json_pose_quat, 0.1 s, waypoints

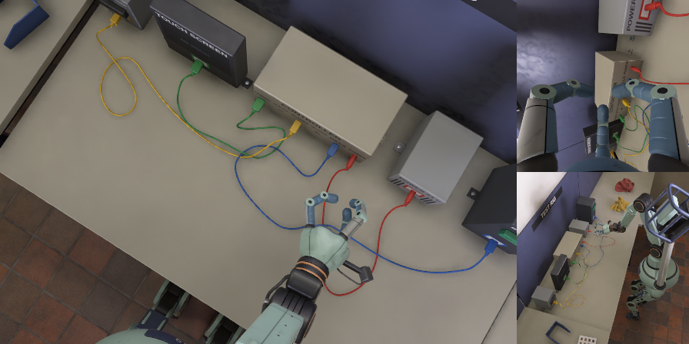R 526 -130 217, 91 2 -41, -38 44 -81, 30, tips 0 -23 132, 20 11 133, -20 12 133. Base. Camera 391 -10 1184, 10 6 -99, 54 -84 0
{"arm": {"position": [0.526, -0.130, 0.217], "rotation": [0.464, -0.448, 0.712, -0.278], "gripper": 0.030, "thumb": [0.000, -0.023, 0.132], "index": [0.020, 0.011, 0.133], "middle": [-0.020, 0.012, 0.133]}, "base": [0.000, 0.000, 0.000]}

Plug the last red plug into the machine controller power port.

{"arm": {"position": [0.520, -0.131, 0.227], "rotation": [0.454, -0.453, 0.717, -0.274], "gripper": 0.031, "index": [0.020, 0.011, 0.132], "middle": [-0.021, 0.012, 0.133]}}
